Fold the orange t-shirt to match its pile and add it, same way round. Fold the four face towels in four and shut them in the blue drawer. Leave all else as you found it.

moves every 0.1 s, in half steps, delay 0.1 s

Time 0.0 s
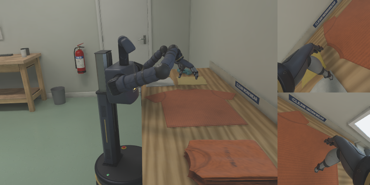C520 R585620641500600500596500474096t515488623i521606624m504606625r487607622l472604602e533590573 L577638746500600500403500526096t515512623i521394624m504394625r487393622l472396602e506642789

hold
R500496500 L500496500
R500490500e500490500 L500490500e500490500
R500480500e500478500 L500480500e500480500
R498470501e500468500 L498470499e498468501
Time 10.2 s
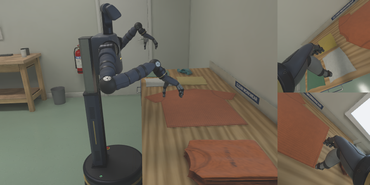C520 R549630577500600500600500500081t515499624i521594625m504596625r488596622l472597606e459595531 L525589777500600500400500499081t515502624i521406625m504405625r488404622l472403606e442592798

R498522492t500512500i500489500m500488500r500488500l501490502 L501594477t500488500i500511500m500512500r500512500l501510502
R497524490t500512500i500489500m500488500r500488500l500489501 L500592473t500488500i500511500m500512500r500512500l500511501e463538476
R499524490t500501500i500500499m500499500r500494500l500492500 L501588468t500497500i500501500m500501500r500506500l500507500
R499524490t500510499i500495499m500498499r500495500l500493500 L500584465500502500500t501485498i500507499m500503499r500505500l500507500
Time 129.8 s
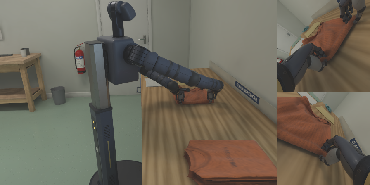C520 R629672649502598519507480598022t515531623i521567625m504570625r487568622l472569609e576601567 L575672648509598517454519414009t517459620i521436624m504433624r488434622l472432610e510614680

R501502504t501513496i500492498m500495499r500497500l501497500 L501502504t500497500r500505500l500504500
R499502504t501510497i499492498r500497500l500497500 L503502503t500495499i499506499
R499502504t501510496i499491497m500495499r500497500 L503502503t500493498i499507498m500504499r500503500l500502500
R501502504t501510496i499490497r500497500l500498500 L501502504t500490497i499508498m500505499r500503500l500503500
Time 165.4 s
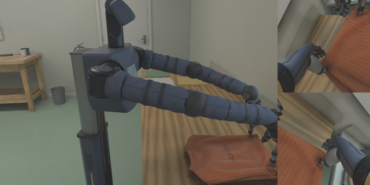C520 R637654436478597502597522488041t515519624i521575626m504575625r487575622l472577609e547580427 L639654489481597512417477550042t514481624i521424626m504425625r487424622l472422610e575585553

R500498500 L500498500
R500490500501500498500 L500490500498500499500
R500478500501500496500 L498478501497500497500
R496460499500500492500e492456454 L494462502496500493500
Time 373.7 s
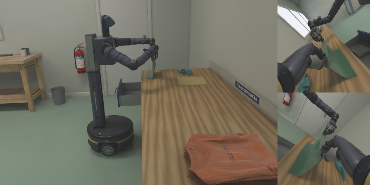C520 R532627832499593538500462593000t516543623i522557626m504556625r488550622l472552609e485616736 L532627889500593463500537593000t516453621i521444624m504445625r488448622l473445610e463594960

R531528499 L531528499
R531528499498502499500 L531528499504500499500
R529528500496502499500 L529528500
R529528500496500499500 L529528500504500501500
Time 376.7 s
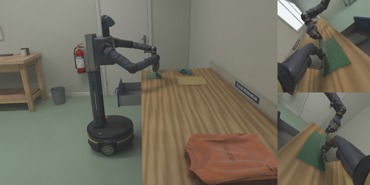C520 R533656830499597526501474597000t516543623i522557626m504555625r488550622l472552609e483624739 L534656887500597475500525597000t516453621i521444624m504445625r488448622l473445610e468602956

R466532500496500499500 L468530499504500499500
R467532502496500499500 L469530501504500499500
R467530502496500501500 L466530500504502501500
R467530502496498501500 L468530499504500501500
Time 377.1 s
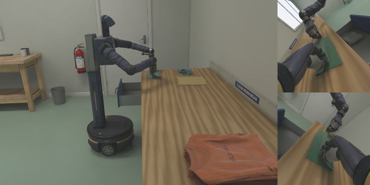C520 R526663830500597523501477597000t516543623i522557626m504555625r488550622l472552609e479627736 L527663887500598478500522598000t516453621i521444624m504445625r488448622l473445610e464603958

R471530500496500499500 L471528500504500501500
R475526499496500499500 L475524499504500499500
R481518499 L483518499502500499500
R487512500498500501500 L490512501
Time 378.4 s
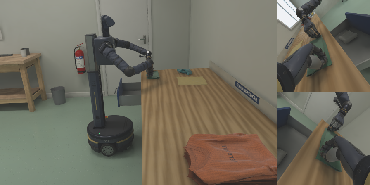C520 R519670830500598519500481598000t516543623i522557626m504555625r488550622l472552609e475630734 L519670887500598482500518598000t516453621i521444624m504445625r488448622l473445610e460604960

R492500500 L485500500e493490506
R494500500 L487498500
R496500499 L487500500
L492500500
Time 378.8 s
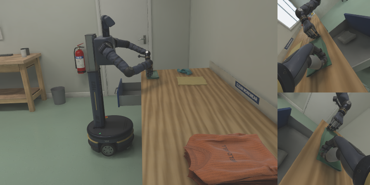C520 R517670830500598519500481598000t516543623i522557626m504555625r488550622l472552609e474631733 L516670887500598482500518598000t516453621i521444624m504445625r488448622l473445610e458603961

R498500501
hold
hold
R499498496 L499498502
R500498494t500507497i499493497m501498498r500502500l500502500 L499496504t500498499i500503499m500500499r500497500l499498500
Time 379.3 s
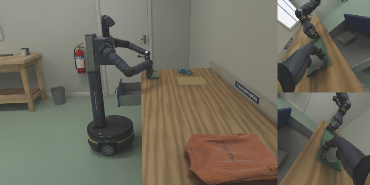C520 R517670830500598519500481598000t516543623i522557626m504555625r488550622l472552609e474631733 L516670887500598482500518598000t516453621i521445624m504445625r488448622l473445610e457602962

R500496492t500496500i499501499m501504499r500508500l501506500 L500496506t500509502i500497500m500495500r500492500l500494500
R500496492t499492502i499502500m500504500l500508500 L500496508t499514503i500495501m500494500r500492499l500495499
R500496492t499484502i499509500m500511501r500510500l500510500 L500496508t500518503i500490501m500490501r500488500l500492500
R500496494t499488502i500506500m500505501r500507500l500507500 L500496506t500510502i500494501m500495501r500494500l500493500
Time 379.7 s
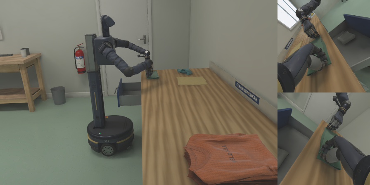C520 R517669828500598519500481598006t515538624i521559625m504559625r488557622l473559609e474630732 L516669889500598482500518598007t515463623i521441625m504440625r488441621l473440609e457602962

R500496494t500488500i500509500m500509500r500509500l499511500 L500498506t500510501i500491501m500492501r500491500l500491500
R500496492t500498500i500502500m500502500r500505500l500505500 L500496508t500504500i500497500m500497500r500497500
R498496488t500496500i500505500m500506500r500507500l500508500e499490490 L500496515t500506500i500495500m500495500r500495500l500493500
R499496482t500498500i500502500m500503500l501504500 L500492521t500503500i500498500m500498500r500498500l500497500
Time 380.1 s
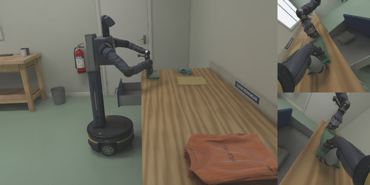C520 R517668827500598519500481598026t515526624i521567625m504567625r488566622l472569609e473630731 L516668891500598482500518598026t515473624i521433625m504432625r488432622l473431609e456601963

R500490466t500495500i500505500m500505500r500506500l500505500 L499486525t500506500i500494500m500494500r500494500l500494500
R499484454i500503500l500503500 L503478522m500496500r500496500
R502480443500504500500r500502500 L512464498504500501500
R504478444500506500500 L520458475506500500500
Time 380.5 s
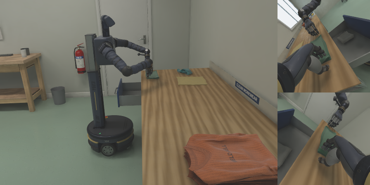C520 R517666819500598519501481598035t515522625i521572625m504572626r488573622l472574609e471627726 L516665895500598482500518598037t515479624i521427625m504427625r487427622l473425609e453600964

R504484463 L516470476504500501500
hold
hold
hold
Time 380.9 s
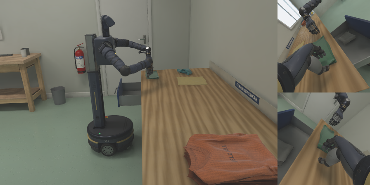C520 R518663812500598519503481598036t515521625i521572625m504573626r488573622l472575609e467625721 L519659892500599485500515599038t515480624i521427625m504427625r487426622l473424609e457599963

L500500500
hold
L501500496
hold
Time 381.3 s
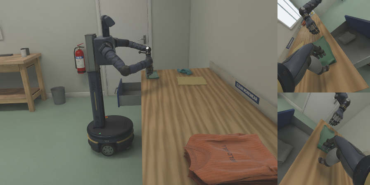C520 R518663813500598519503481598036t515521625i521572625m504573626r488573622l472575609e467625721 L519660892500599485500515599038t515480624i521427625m504427625r487426622l473424609e457599963

hold
hold
hold
R505486475502504501500 L510490478504500499500
R510472451502506501500 L520480456506500500500
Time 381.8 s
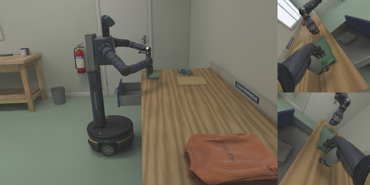C520 R518663813500598519503481598036t515521625i521572625m504573626r488573622l472575609e467625721 L519660891500599485500515599038t515480624i521427625m504427625r487426622l473424609e457599963

R513466438502506499500 L522480441506500500500
R513468440502506499500t500496500i500504500m500503500r500503500l500504500 L519486440506500500500e544500474
R514468442502506499500m500504500r500504500 L517490438e546496472
R514468443504506501500 L514492437504500499500
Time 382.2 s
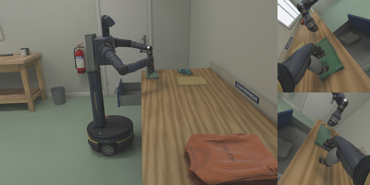C520 R520657801501598521508479598037t515521625i521573625m504573626r488573622l472575609e463620715 L523656880499599489500511599038t515480624i521427625m504427625r487426622l473424609e466599958

R516470441506506500500 L513494433506500498500
R516470441506506500500 L513496431506500498500
R516470441506506500500 L511496432504500501500
R516472443506506498500 L509498434504500501500
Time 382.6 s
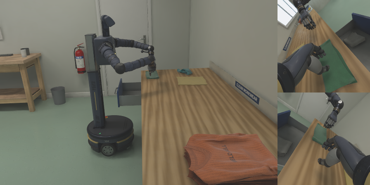C520 R524650788502597525512475596043t515518625i521576625m504576626r488577622l472578609e458616709 L527655866500600493500507600038t515480624i521427625m504427625r487426622l473424609e476600950

R515474447506506498500e485480484 L508500437506500498500e544494458
R515476454506506500500 L506502438506500498500e541492456
R512482465 L506506436506500500500
R508490479502502499500 L506512436506500500500
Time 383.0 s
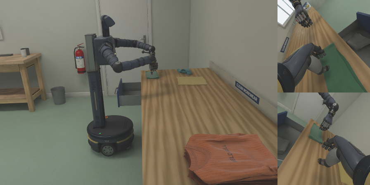C520 R527644777504596529516470594044t515518625i521576625m504576626r488577622l472579609e454612706 L529655852500600497500503600038t515480624i521427625m504427625r487426622l473424609e485599941

R505494490 L506516438508500500500
R501498498 L505518440508500498500
L502518443506500498500
L501518449504500499500e523502453
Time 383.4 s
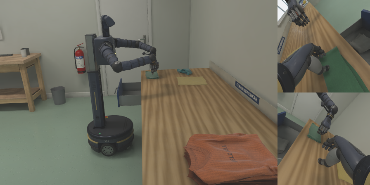C520 R529642774505595530517470594044t515518625i521576625m504576626r488577622l472579609e454612705 L530658839500600503500497600038t515480624i521427625m504427625r487426622l473424609e494600929

L501514462504500499500e518498463
L499508477e511498476
L500504492
L499500498500500500500
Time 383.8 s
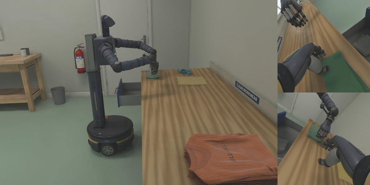C520 R529642774505595530517470594044t515518625i521576625m504576626r488577622l472579609e454612705 L530661830500600506500494600038t515480624i521427625m504427625r487426622l473424609e498600921

hold
hold
hold
hold
hold
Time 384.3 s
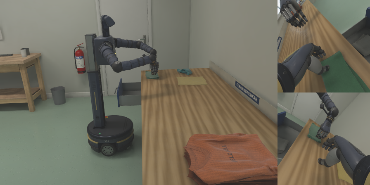C520 R529642774505595530517470594044t515518625i521576625m504576626r488577622l472579609e454612706 L530661830500600506500494600038t515480624i521427625m504427625r487426622l473424609e498600921

L499500502
hold
L501500502
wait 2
L499508498
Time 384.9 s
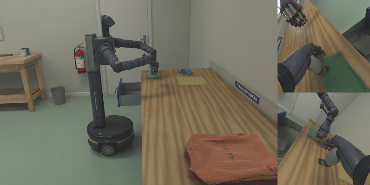C520 R529642774505595530517470594044t515518625i521576625m504576626r488577622l472579609e454612706 L530661830500600506500494600038t515480624i521427625m504427625r487426622l473424609e498600921

L499518496
L496532495
L496542495
L496536495
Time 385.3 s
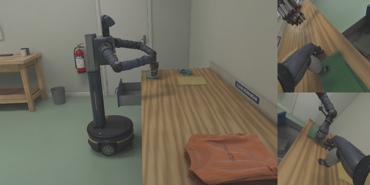C520 R529642774505595530517470594044t515518625i521576625m504576626r488577622l472579609e454612706 L530667829500600506500494600038t515480624i521427625m504427625r487426622l473424609e498602920

L499524496
L499516498
L500512500
L500508500
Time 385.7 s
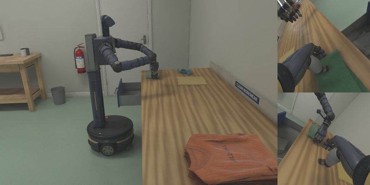C520 R529642774505595530517470594044t515518625i521576625m504576626r488577622l472579609e454612706 L530672829500600506500494600038t515480624i521427625m504427625r487426622l473424609e497606919

L501506502t500499500r500503500l500503500
L499506504t500493499i500504499m500502499r500506500l500506500
Lt501486498i499507499m500504499
L499504504t501482497i499509499m500505499
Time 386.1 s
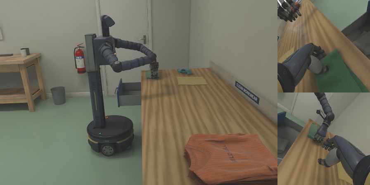C520 R528642774505595530517470594044t515518625i521576625m504576626r488577622l472579609e454612706 L530672829500600506500494600035t515478624i521429625m504428625r487430622l473428609e497606919

L499504504t501484497i500507499m500504499r500502500l500502500
L499504504t501488497i500506499m500504499r500503500l500503500
L499504504t501492498i500505499m500505500r500504500l500505500
L498504507i500505499m500504500r500504500
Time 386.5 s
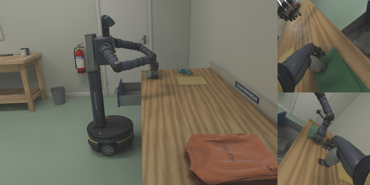C520 R529642774505595530517470594044t515518625i521576625m504576626r488577622l472579609e454612706 L530672830500600506500494600014t516463621i521436624m504433624r487434622l473432609e497606919

Lt500494499i500505499m500504500r500503500l500503500
L500504506i500506499r500503500l500503500
L500504506t501494499m500504500r500503500
L500504506t501494498i500507498m500504499r500503500l500503500
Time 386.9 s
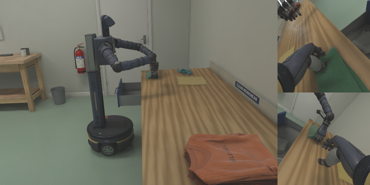C520 R528642774505595530517470594044t515518625i521576625m504576626r488577622l472579609e454612705 L530672831500600506500494600009t516461621i521437624m504436624r487438622l473436609e496606920

L498504509t501493498m500504499
Li499508498m500504499r500502500l500502500
L500504508
L500504508
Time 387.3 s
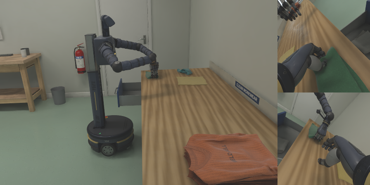C520 R528642774505595530517470594044t515518625i521576625m504576626r488577622l472579609e454612705 L530672832500600506500494600007t515460621i521438624m504438624r487440622l473439609e496606921

L500506508t502492498m500503499r500502500l499501500
Li500507498m500503499
L500504506l500501500
Lt502492497i500508498m500504499l500502500
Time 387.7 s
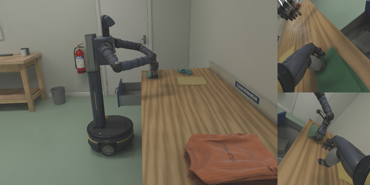C520 R528642774505595530517470594044t515518625i521576625m504576626r488577622l472579609e454612705 L530672832500600506500494600006t515459622i521439624m504439625r487442622l472440609e496606922

Lr500501500
Lm500504499
Lm500504499r500502500
Li500508498
Lt502491497
Li500509498m500504499l500501500
hold
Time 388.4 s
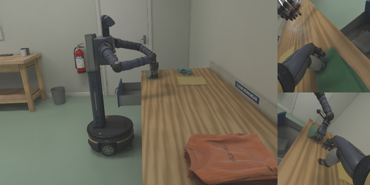C520 R528642774505595530517470594044t515518625i521576625m504576626r488577622l472579609e454612706 L530672833500600506500494600005t515460622i521440625m504440625r487444622l472442609e496606922

hold
Lt502490497i499509497m501505498r500501499l500501500
hold
Lr500501500
L500502506500500500500t502489496r500501500l500501500
L499496511496500501500
L499488519492500500500
L501478525489500499500
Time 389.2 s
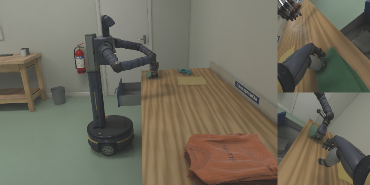C520 R529642774505595530517470594044t515518625i521576625m504576626r488577622l472579609e454612706 L530672834500600505500495600004t515460622i521440625m505441625r487445622l472444609e495606923

L500468527487500500500r500501500e482490539
L498466528485500500500
L500464529481500499500
L500464529477500501500
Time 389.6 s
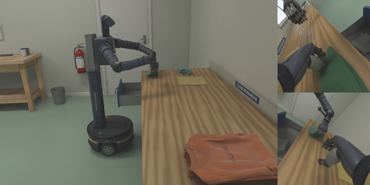C520 R529642774505595530517470594044t515518625i521576625m504576626r488577622l472579609e454612705 L529666839500600496500504600004t515459622i521441625m505441625r487445622l472444609e491605931

L499464530477500501500
L499466530477500499500
L499468530477500499500
L501470531477500501500
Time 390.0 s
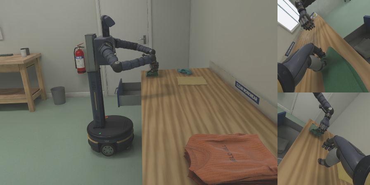C520 R529642774505595530517470594044t515518625i521576625m504576626r488577622l472579609e454612705 L529658845501598478500522598003t515459622i521441625m505441625r487445622l472444609e484607940

L499470532477500501500
L500472534477500501500
L498474536477500501500
L498480536475500499500
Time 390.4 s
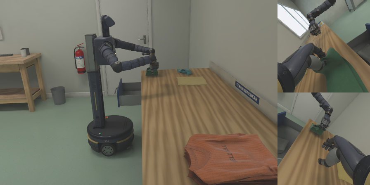C520 R529642774505595530517470594044t515518625i521576625m504576626r488577622l472579609e454612705 L529651851501592462500538592003t515459622i521440625m505441625r487445622l472444609e476610947

L499492538477500501500e468512520
L501502537479500500500i499509497
L501512539481500499500
L498522540482500501500
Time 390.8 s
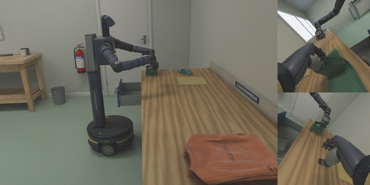C520 R529642774505595530517470594044t515518625i521576625m504576626r488577622l472579609e454612705 L529648859502585447500553585003t515458622i521440625m505441625r487445622l472444609e469613951

L498526540482500501500
L499528540483500499500
L499528538487500500500e479530498
L498526536492500500500e479534494
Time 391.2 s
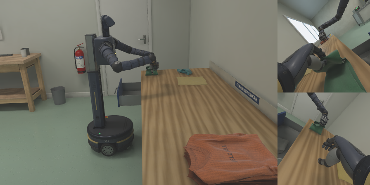C520 R529642774505595530517470594044t515518625i521576625m504576626r488577622l472579609e454612705 L529653867502576436500564576003t515458622i521440625m505441625r487445622l472444609e463619953

L498526536494500500500e483530493
L500528534e485526492
L500530534496500501500e489526491
L500530534496500501500e491520492
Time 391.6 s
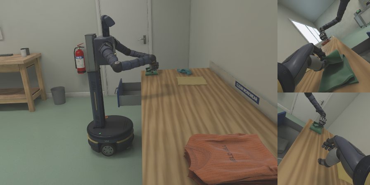C520 R529642774505595530517470594044t515518625i521576625m504576626r488577622l472579609e454612705 L529659875503573432501568573002t515458622i521440625m505441625r487445622l472444609e459625951

L499526530496502499500
L499524523
L499518519498500501500e495518491
L500512513e493518492
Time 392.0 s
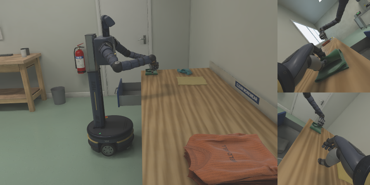C520 R529642774505595530517470594044t515518625i521576625m504576626r488577622l472579609e454612705 L528665881502571429501571571002t515458622i521440625m505441625r487445622l472444609e458629950

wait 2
L500500500
hold
Li500509497
L499500502t501495499i500507498m500503499r500499500l500499500
L499498504t500504501i500501499m499499500r500494500l500494500
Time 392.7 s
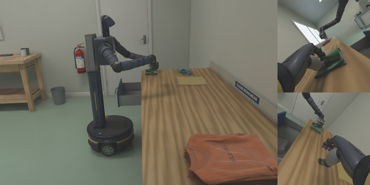C520 R529642774505595530517470594044t515518625i521576625m504576626r488577622l472579609e454612705 L528666883502571429501571571002t515458622i521440625m505441625r487445622l472444609e457631948

L500498506t500510502i500498500m499497500r500492500l500493500
L499498504t500511502i500496500m500496500r500492500l500493500
L499498504t500512501i500494500m500494500r500494500l500493500
L499498504t500506501i500496500m500496500r500496500
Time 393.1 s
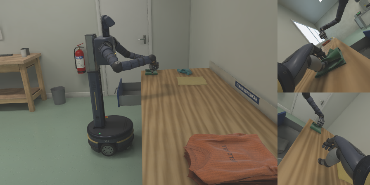C520 R529642774505595530517470594044t515518625i521576625m504576626r488577622l472579609e454612705 L528666884502571429501571571013t515466624i521439625m504438625r487438622l473437609e457631949

L501498504t500505500i500495500m500495500r500495500l500494500
L501498504t500503500i500496500m500496500r500495500l500495500
L499498504t500504500i500496500m500496500r500495500l500495500
L499498504i500497500
